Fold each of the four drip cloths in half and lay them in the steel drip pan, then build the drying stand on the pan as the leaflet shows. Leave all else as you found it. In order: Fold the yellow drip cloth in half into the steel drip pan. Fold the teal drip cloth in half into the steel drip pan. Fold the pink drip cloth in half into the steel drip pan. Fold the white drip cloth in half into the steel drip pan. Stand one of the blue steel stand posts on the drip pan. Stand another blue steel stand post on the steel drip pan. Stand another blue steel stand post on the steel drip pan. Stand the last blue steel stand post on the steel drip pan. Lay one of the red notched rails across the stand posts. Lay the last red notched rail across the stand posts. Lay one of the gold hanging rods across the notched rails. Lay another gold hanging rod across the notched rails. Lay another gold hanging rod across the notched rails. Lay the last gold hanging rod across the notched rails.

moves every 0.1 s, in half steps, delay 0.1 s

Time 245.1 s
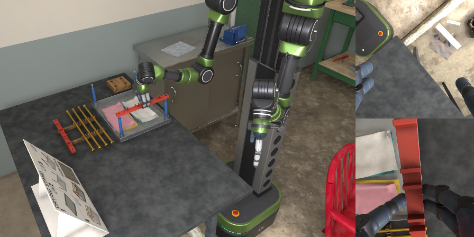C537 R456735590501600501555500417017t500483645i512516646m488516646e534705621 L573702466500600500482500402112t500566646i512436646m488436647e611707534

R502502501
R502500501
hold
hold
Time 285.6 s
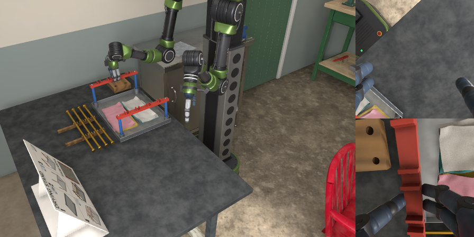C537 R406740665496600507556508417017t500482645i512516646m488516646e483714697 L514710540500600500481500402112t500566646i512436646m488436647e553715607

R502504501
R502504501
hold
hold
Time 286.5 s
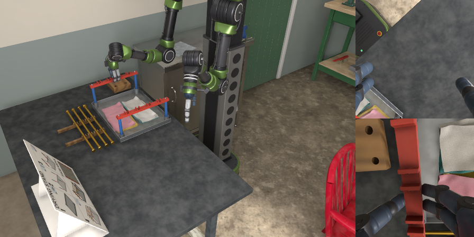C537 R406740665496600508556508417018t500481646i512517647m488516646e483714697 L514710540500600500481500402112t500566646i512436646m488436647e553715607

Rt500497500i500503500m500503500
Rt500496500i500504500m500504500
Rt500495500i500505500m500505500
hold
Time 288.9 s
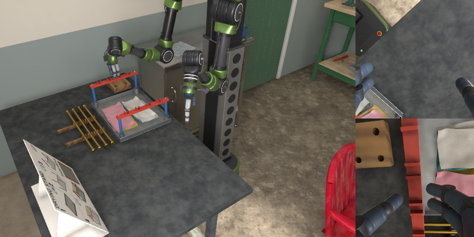C537 R405731663496600507560508420031t500475646i512524647m488524647e479713694 L514709540500600500481500402112t500566646i512436646m488436647e553715607

R484486465498478501500
R483486461496474501500m500499500
R482486457496474501500
R481488456496472501500t500501500
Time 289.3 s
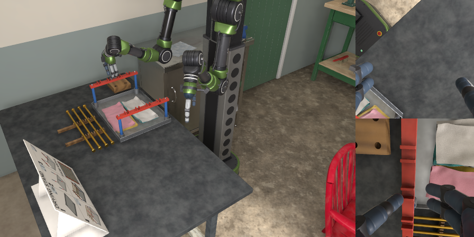C537 R402729656495600505570507429030t500476646i512523647m488523647e477712691 L514710540500600500481500402112t500566646i512436646m488436647e553715607

R481492456496470501500
R482494453496468501500i500499500m500499500
R482496453496466501500
R484498451498466501500
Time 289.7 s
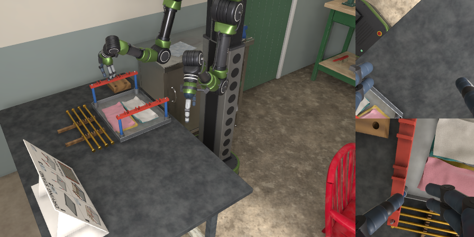C537 R399728650494600503580506440029t500477646i512523647m488522647e475711689 L514710540500600500481500402112t500566646i512436646m488436647e553715607

R483502449499466502500
R485504446499464502500
R484506444499464502500
R486506444499462502500t500501500i500499500m500499500
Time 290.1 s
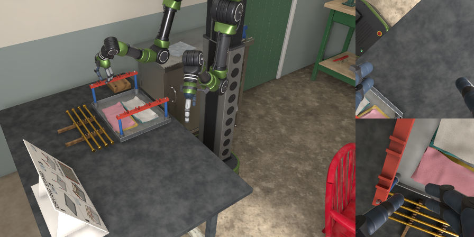C537 R396728641493600501590507457028t500477646i512522647m488522647e473710686 L514710540500600500481500402112t500566646i512436646m488436647e553715607

R486506444499462502500
R486508446498462501500
R486510446498462501500t500501500i500499500m500499500
R488512445498462501500
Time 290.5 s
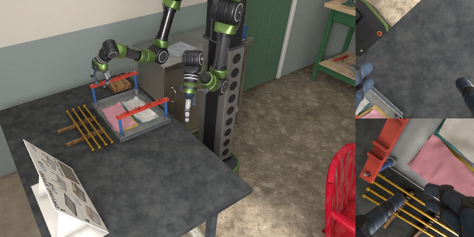C537 R394730630493600499598507480026t500478646i512521647m488521647e472708683 L514710540500600500481500402112t500566646i512436646m488436647e553715607

R488514445497460503500t500501500i500499500m500499500
R488514445497460503500
R489516447497462503500t500504499i500497499m500497499
R489516449498462501500t500501500i500499500m500499500
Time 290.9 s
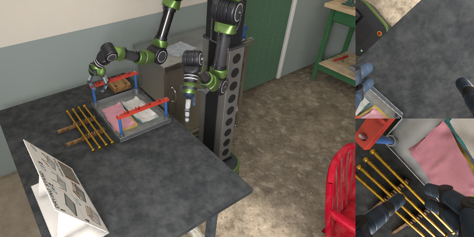C537 R392732622492600497600508500025t500479646i512520647m488520647e470707681 L514710540500600500481500402112t500566646i512436646m488436647e553715607

R490520451499462502500t500504499i500497499m500497499
R490524451499464502500t500501500i500499500m500499500
R492532450499464504500t500504499i500497499m500497499
R494538450499466504500t500501501i500499501m500499501
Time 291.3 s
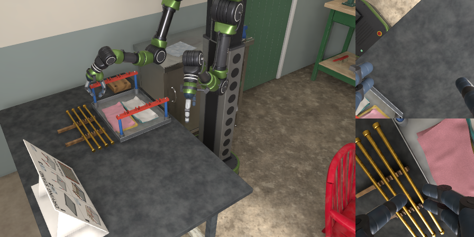C537 R390736613492600495597508521019t500482645i512518646m488518646e469706679 L514710540500600500481500402112t500566646i512436646m488436647e553715607

R495546454500466506500t500504499i500498500m500497500
R496552456500468506500t500500501i500499501m500499501
R496556464499468504500
R497556470499470504500
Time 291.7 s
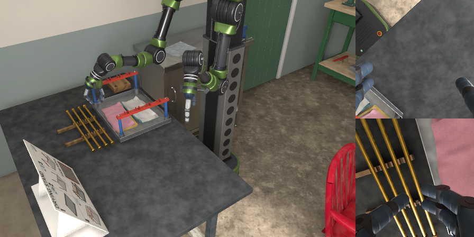C537 R389745604491599494591511541016t500483645i512517647m488516647e468705677 L514710540500600500481500402112t500566646i512436646m488436647e553715607

R498554480499474504500t500499500
R500554485501480502500
R499554490501486502500
R500554494
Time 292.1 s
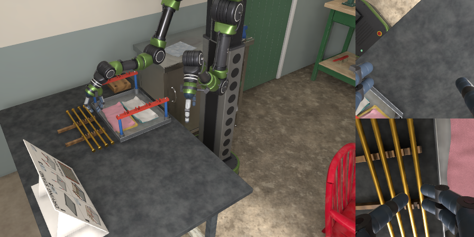C537 R388753601490599493585512552017t500483645i512516647m488516647e468705677 L514710540500600500481500402112t500566646i512436646m488436647e553715607

R501552496499494502500
R501546498
R502532499
hold
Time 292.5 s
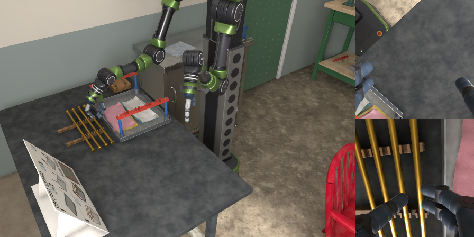C537 R388761600490599493583513555017t500483645i512516647m488516647e468705677 L514710540500600500481500402112t500566646i512436646m488436647e553715607

R501504502500500500500
hold
hold
hold
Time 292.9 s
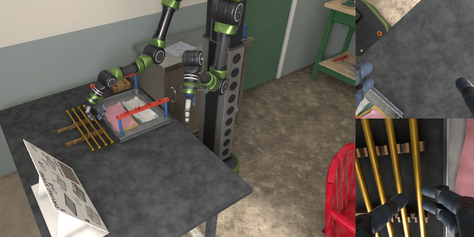C537 R388763600490599493583513555017t500483645i512516647m488516647e468705677 L514710540500600500481500402112t500566646i512436646m488436647e553715607

R501506504
R503512503
R503522503
R503526503499498498500
R502530501
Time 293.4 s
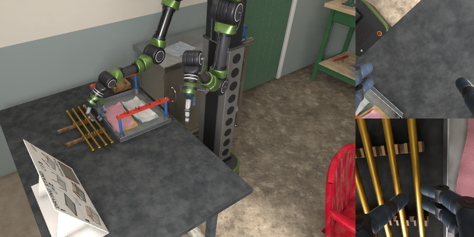C537 R388766600490599493583512555017t500483645i512516647m488516647e468705677 L514710540500600500481500402112t500566646i512436646m488436647e553715607

R501530502
R501526502
R501522502
R501514502
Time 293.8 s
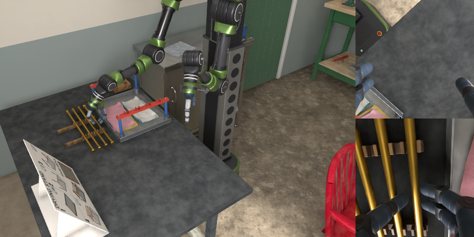C537 R388771600491599493582512555017t500483645i512516647m488516647e467704676 L514710540500600500481500402112t500566646i512436646m488436647e553715607

hold
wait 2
Rt500504500i500495500m500495500
Rt500505500m500494500
Ri500494500
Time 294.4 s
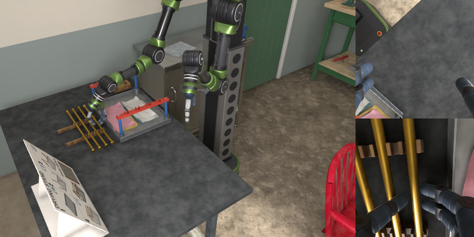C537 R388772600491599493582512555013t500484645i512515647m488515647e467704676 L514710540500600500481500402112t500566646i512436646m488436647e553715607

Rt500505500i500499499m500499499
Rt500503499i500497499m500496499
Rt500509496i500492497m500491497
Rt500513493i500487495m500486495
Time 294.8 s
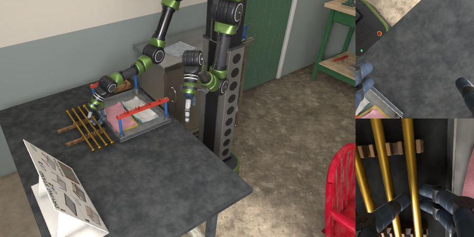C537 R388772600491599493582512555008t500487645i512513647m488513647e467704676 L514710540500600500481500402112t500566646i512436646m488436647e553715607

Rt500515493i500486495m500486494
Ri500486494m500486494
hold
hold
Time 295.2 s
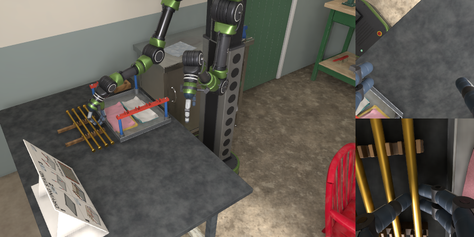C537 R388772600491599493582512555006t500488645i512512647m488512647e467704676 L514710540500600500481500402112t500566646i512436646m488436647e553715607

hold
hold
hold
R501494502
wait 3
R501492502
R501488502
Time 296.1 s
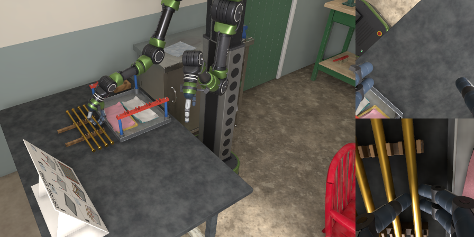C537 R388772600491599493582512555006t500488645i512512647m488512647e467704676 L514710540500600500481500402112t500566646i512436646m488436647e553715607

R501480502
R502474501
R502466501
R502458501
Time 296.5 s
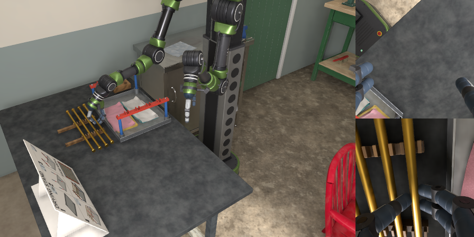C537 R388769600491599493582512555006t500488645i512512647m488512647e467705676 L514710540500600500481500402112t500566646i512436646m488436647e553715607

R501446502
R501440502
R502432501
R502428501
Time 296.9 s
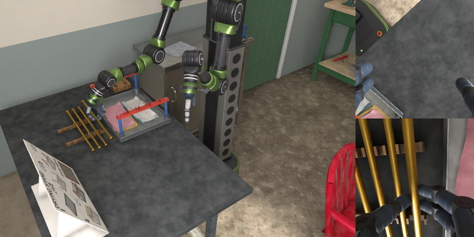C537 R388760600490599493582512555006t500488645i512512647m488512647e468705677 L514710540500600500481500402112t500566646i512436646m488436647e553715607

R502422501
R501420502
R501420502
R501422502
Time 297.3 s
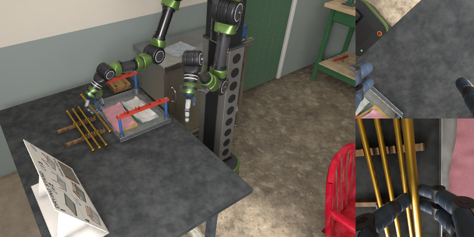C537 R388749600490599493582512555006t500488645i512512647m488512647e467705676 L514710540500600500481500402112t500566646i512436646m488436647e553715607

R502426501
R502432501
R502438501
R501446504
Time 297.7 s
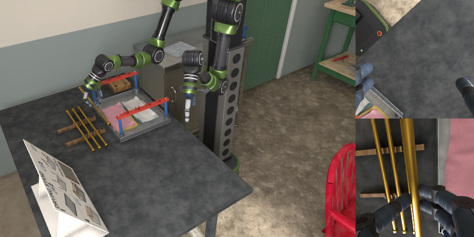C537 R388737600490599493582512555006t500488645i512512647m488512647e466704675 L514710540500600500481500402112t500566646i512436646m488436647e553715607

R501454504
R501462504
R501472502
hold
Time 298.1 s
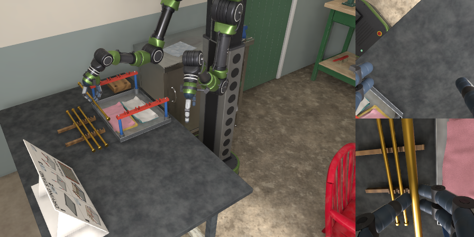C537 R388731600491599493582512555006t500488645i512512647m488512647e465703674 L514710540500600500481500402112t500566646i512436646m488436647e553715607

R502492501
hold
hold
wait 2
R501498504
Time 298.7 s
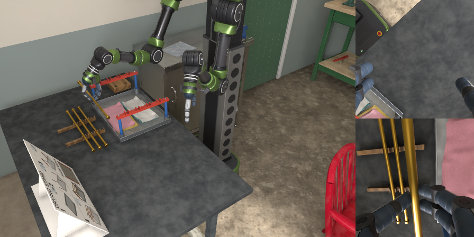C537 R388730600491599493582512555006t500488645i512512647m488512647e465703674 L514710540500600500481500402112t500566646i512436646m488436647e553715607

hold
hold
hold
R513492509
R523486514
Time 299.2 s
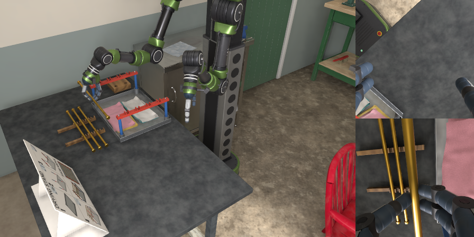C537 R389730601491599493582512555006t500488645i512512647m488512647e465703674 L514710540500600500481500402112t500566646i512436646m488436647e553715607

R535482521
R541480526
R546484530
R549484534
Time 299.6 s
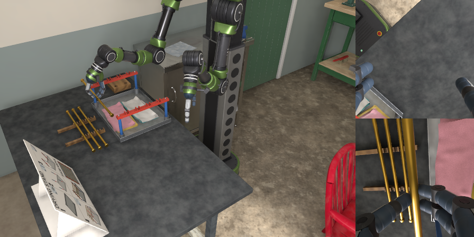C537 R395728604490599493582512555006t500488645i512512647m488512647e469706677 L514710540500600500481500402112t500566646i512436646m488436647e553715607

R554490536
R557492538
R562496541500500500500
R564496542
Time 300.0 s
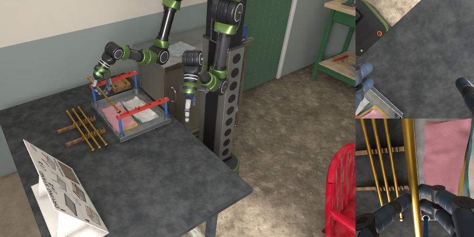C537 R405727610490599493582512555006t500488645i512512647m488512647e475709683 L514710540500600500481500402112t500566646i512436646m488436647e553715607

R567496545m500485493
R567496545
R570496547
R570496548
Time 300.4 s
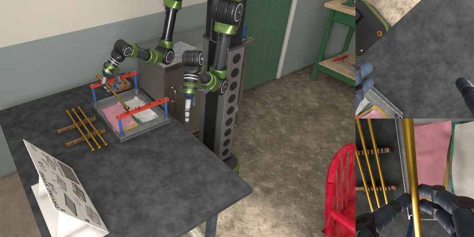C537 R416727618490599493582512555006t500488645i512512647m488511647e483713691 L514710540500600500481500402112t500566646i512436646m488436647e553715607

R570496548
R570496548
R570498548
R570498547
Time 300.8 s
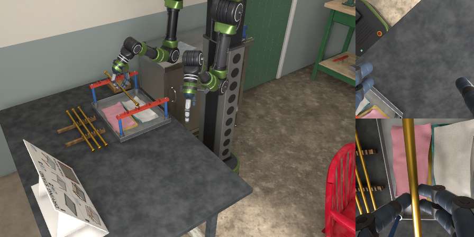C537 R427727625490599493582513555006t500488645i512512647m488511647e491715700 L514710540500600500481500402112t500566646i512436646m488436647e553715607

R567498545
R565496544
R562496542
R560498541
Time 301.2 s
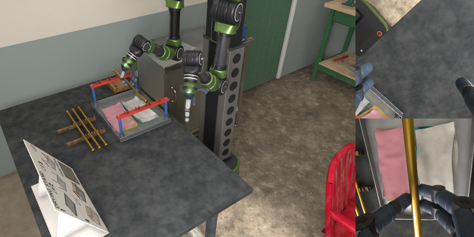C537 R436727632490599493582513555006t500488645i512512647m488511647e498716709 L514710540500600500481500402112t500566646i512436646m488436647e553715607

R557504538
R552508535
R549514532
R544518529
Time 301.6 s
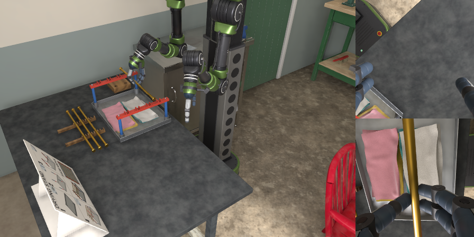C537 R445728637490599493582512555006t500488645i512512647m488511647e503715718 L514710540500600500481500402112t500566646i512436646m488436647e553715607

R539520526
R534518524
R523512516
hold
